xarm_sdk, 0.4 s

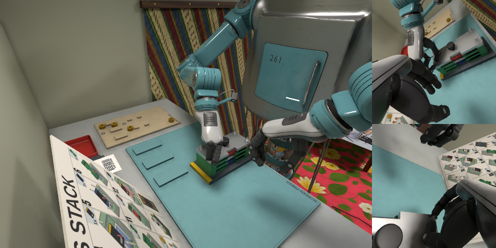R 458 27 78, 2 3 -100, 58 82 4, 4, tips 18 33 106, 18 59 108, 7 44 65. L 414 171 151, 0 0 -100, -34 94 0, 33, tips 15 -23 125, 24 -71 126, 7 -71 125. Base. Camera 752 323 443, -49 -70 -52, -82 57 0
right.set_servo_cartesian([457.6, 27.3, 78.0, 177.8, -0.2, 144.8])
right.set_gripper_position(37)
right.move_thumb(17.5, 32.6, 106.4)
right.move_index(18.5, 59.4, 108.2)
right.move_middle(6.6, 44.2, 64.6)
left.set_servo_cartesian([414.2, 171.4, 151.4, -179.9, 0.2, -160.2])
left.set_gripper_position(290)
left.move_thumb(15.4, -23.1, 124.5)
left.move_index(23.9, -70.9, 125.9)
left.move_middle(6.6, -70.8, 125.4)
base.move(0.0, 0.0, 0.0)

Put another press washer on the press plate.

right.set_servo_cartesian([457.6, 27.4, 78.8, 177.8, -0.2, 144.8])
right.set_gripper_position(83)
right.move_thumb(17.5, 29.1, 106.5)
right.move_index(17.2, 65.4, 108.3)
right.move_middle(6.6, 42.9, 72.4)
left.set_servo_cartesian([414.3, 171.3, 151.3, -179.9, 0.2, -160.2])
left.move_thumb(15.4, -23.2, 124.5)
left.move_index(23.8, -71.6, 125.9)
left.move_middle(6.6, -70.6, 125.3)
